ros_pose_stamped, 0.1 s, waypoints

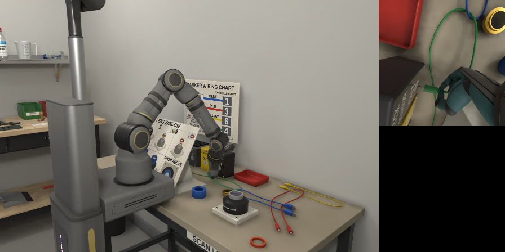R 461 2 39, 44 80 -41, -29 -30 -91, 0, tips 12 31 90, 16 44 92, 6 38 53. Base. Camera -471 -930 531, 64 74 -21, 76 -65 0
pose: {position: {x: 0.4614, y: 0.0024, z: 0.0395}, orientation: {x: -0.799, y: 0.255, z: -0.106, w: 0.534}}
gripper: {position: 0.0000}
thumb: {thumb_x: 0.0117, thumb_y: 0.0313, thumb_z: 0.0899}
index: {index_x: 0.0158, index_y: 0.0437, index_z: 0.0920}
middle: {middle_x: 0.0057, middle_y: 0.0384, middle_z: 0.0527}
base: {forward: 0.0000, left: 0.0000, turn_left: 0.000}

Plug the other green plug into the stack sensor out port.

pose: {position: {x: 0.4714, y: 0.0025, z: 0.0408}, orientation: {x: -0.799, y: 0.256, z: -0.105, w: 0.535}}
thumb: {thumb_x: 0.0157, thumb_y: 0.0409, thumb_z: 0.0854}
index: {index_x: 0.0181, index_y: 0.0336, index_z: 0.0856}
middle: {middle_x: 0.0057, middle_y: 0.0375, middle_z: 0.0527}
base: {forward: -0.0001, left: -0.0008, turn_left: 0.000}
